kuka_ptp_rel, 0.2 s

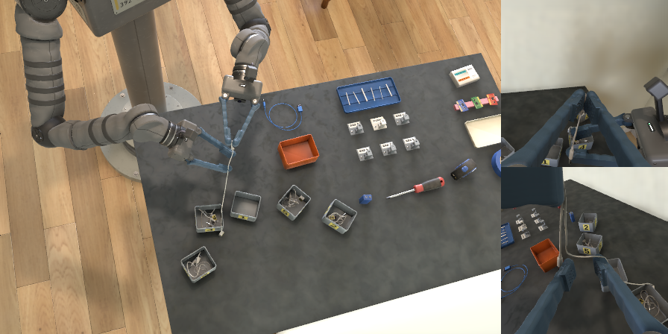R joints 30 28 -30 119 60 -74 -152, 603 -60 1002, 67 57 -46, 65 -76 0, 28. L joints 35 11 -29 119 53 -73 -155, 600 -50 1121, 68 -70 -21, -72 -70 0, 0. Camera 941 -390 2226, -22 28 -93, 60 80 10

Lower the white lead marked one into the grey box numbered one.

R: PTP_REL {A1 -0.57, A2 2.52, A3 0.90, A4 2.25, A5 2.34, A6 -1.39, A7 1.39}
R: GRIP(31.0)
L: PTP_REL {A1 3.68, A2 -0.87, A3 -0.11, A4 -2.02, A5 2.00, A6 -1.78, A7 1.57}
